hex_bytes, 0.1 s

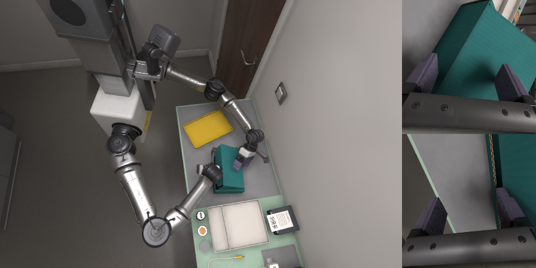R 92 1108 310, -7 92 37, 100 7 0, 79. L 276 1111 331, -29 71 -64, -67 -63 -39, 90. Base. Camera 1220, 5 91 41, 100 -6 0

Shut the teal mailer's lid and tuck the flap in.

7F67F481E7788047C826B7E180F81489385588509E800800800
